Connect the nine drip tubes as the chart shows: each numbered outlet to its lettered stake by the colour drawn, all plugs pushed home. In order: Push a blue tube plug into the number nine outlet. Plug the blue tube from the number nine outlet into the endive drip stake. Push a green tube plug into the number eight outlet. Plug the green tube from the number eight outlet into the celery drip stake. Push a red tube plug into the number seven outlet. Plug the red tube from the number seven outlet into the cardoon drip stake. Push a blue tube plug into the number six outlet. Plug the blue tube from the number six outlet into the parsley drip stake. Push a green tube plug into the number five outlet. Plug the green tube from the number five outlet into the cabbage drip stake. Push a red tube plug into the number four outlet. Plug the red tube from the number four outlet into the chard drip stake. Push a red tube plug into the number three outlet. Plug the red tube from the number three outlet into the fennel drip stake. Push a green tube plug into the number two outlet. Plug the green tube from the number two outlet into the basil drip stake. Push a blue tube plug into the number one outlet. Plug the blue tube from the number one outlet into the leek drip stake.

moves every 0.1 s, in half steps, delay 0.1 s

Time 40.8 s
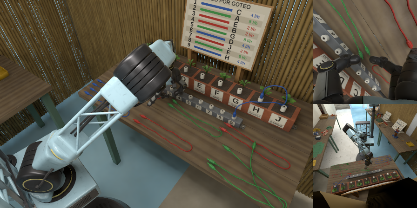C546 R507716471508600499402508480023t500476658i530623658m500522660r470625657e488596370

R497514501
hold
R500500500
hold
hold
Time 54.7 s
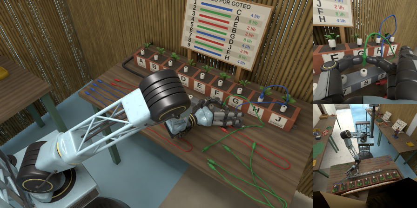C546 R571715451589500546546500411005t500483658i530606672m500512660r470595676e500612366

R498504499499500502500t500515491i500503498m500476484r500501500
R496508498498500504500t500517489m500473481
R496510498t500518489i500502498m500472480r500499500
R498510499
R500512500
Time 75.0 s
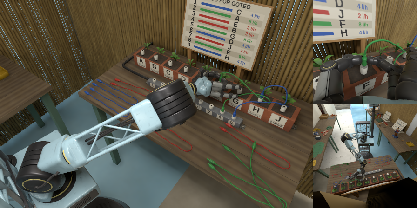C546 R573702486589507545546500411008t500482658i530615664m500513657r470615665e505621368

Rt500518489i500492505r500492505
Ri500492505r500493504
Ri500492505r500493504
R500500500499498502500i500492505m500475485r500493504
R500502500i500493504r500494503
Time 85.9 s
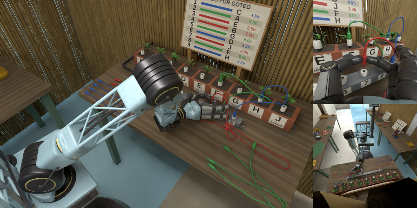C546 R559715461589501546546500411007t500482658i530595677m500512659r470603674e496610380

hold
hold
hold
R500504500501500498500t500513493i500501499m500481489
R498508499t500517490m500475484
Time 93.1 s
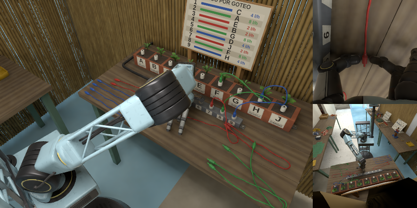C546 R520736454496600491461490408022t500477657i530624657m500522660r470625657e499610363

hold
Rt500502501m500496500
Rt500504500m500495500
Rm500495500
Rt500504500m500495500
Rm500495500
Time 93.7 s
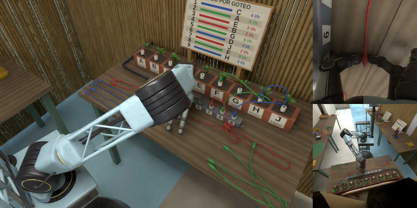C546 R520736454496600491461490408015t500480657i530624657m500517660r470625657e499610363

Rt500503501m500495500
R500502500t500498501m500499500
Rt500502498i500498502m500494496r500497502
Rt500506496i500494505m500488493r500493506
Rt500509495i500493506m500484490r500493506
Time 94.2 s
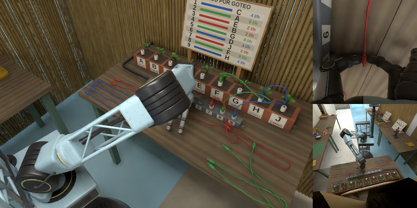C546 R520736454496599491461490408010t500481657i530624658m500514660r470623658e499610363

Ri500492506r500492506
Rt500509496i500492506m500485492r500492506
Ri500492506r500492506
Rt500509496i500492505r500492505
Ri500492505r500492505
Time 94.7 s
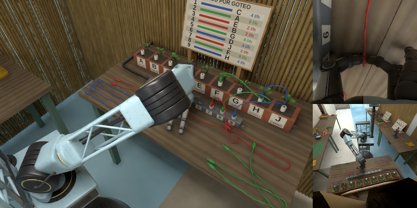C546 R520736454496599491461490408006t500483656i530612667m500512658r470612667e499610363

R500494500498500499500i500492505r500492505
R503478499498500495500i500492505r500492505
R510450498496498486500i500492505r500492505
R521422495492494473500i500492504r500494503
R531404493488492462500
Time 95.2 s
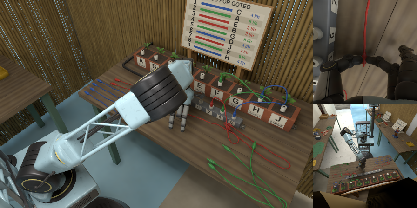C546 R522730453503599489462490408006t500483657i530600674m500512659r470600674e496606363

R539396491486490454500e427416523
R549392489485490451500i500497501r500498501
R556394489486488450500
R559396486489488449500
R565398484489488447500
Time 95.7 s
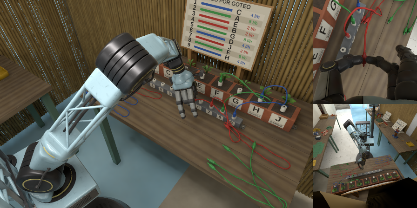C546 R535703451543588480468494406006t500483657i530594676m500512659r470596676e478586368

R570402483489488447500
R575408483489488447500
R579412483491488448500e466478505
R584418483491488448500e481488501
R588426483492486446500
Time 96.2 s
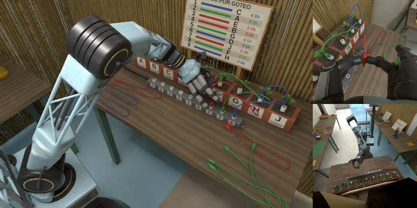C546 R554678446578559480477499403006t500483657i530594676m500512659r470596676e464575370

R591434482492486446500
R596446480494484447500
R602458479496482448500
R606472479497478451500e551536489
R605482481496474455500e563544479
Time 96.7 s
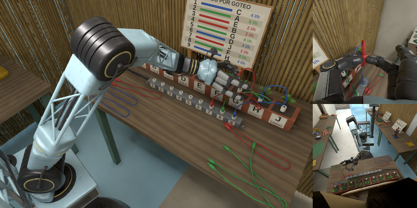C546 R582662442599515492492500400006t500483657i530594676m500512659r470596676e468578370

R607498482500470462500
R607512482502466470500
R607530482502462479500
R605546481501458489500
R600562482500456500500
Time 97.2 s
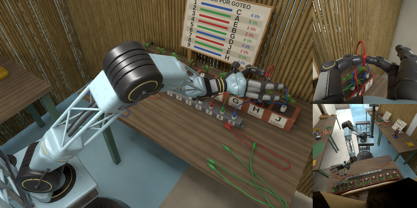C546 R607664438598493518518500402006t500483657i530594676m500512659r470596676e482589363

R596576485497456510500
R588588487494466511500
R577594491495478509500
R562590499
R546576502t500510495m500484491
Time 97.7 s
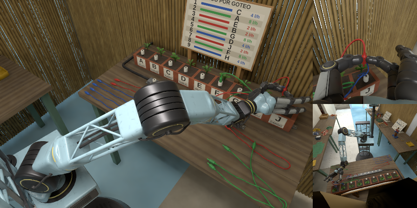C546 R629684437590500544544500410006t500483657i530594676m500512659r470596676e498607350

R530560502
R518542500
R509524500
R504512500
R502504501
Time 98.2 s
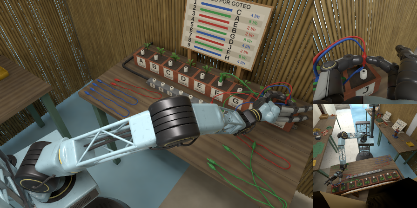C546 R635696437590500544544500410006t500483657i530594676m500512659r470596676e505620350

hold
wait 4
R498504499t500514492i500502499m500476485r500500499
R498508499t500517490i500501500m500473482
R499512497
R501512498m500473481
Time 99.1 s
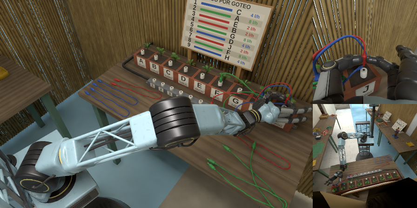C546 R635697437590500544544500410005t500483657i530595676m500512660r470595676e506621350

R500514500t500518490i500499500m500472481r500499501
R499514502
R500514500
R500514500
R500512500
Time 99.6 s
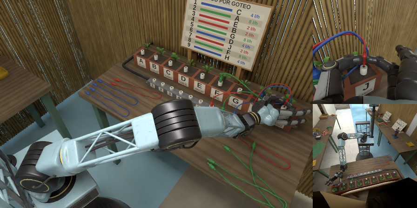C546 R635700437590500544544500410005t500484658i530594676m500512661r470594676e507623350

R500512500
R502514501
R502516501
R502518501
R500518500
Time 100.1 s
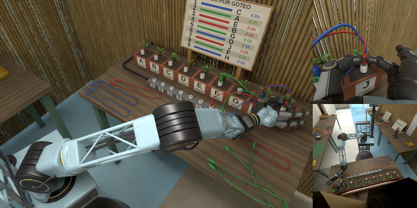C546 R635703437590500544544500410005t500484658i530594676m500512661r470594677e508625350

R502522501
R502524501
hold
hold
hold
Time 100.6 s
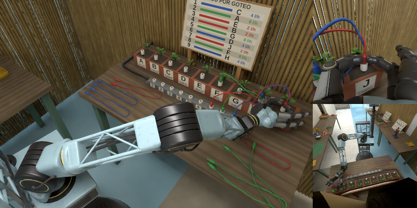C546 R634704437590500544544500410005t500484658i530594676m500512661r470594677e508626350

R502510501i500502499m500473481r500502499
R502508501t500509494i500512494m500484489r500512494
Rt500498499i500520489m500501497r500521487
R500506500t500492501i500523486m500509499r500522486
R495504497t500492501i500519487m500511500r500518487
R489496494t500492501i500513490m500511501r500511492
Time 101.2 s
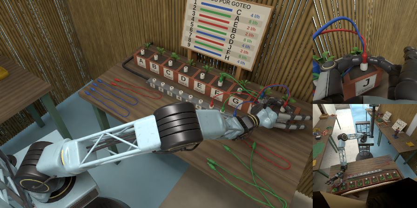C546 R634705437590500544544500410016t500479658i530618663m500518659r470617663e508626350

R479486489t500494500m500504501r500507494
R465480484500504500500t500495500r500505496
R438468481499512502500t500497500
R410458482498520504500t500501500m500499500
R389450491496528507500
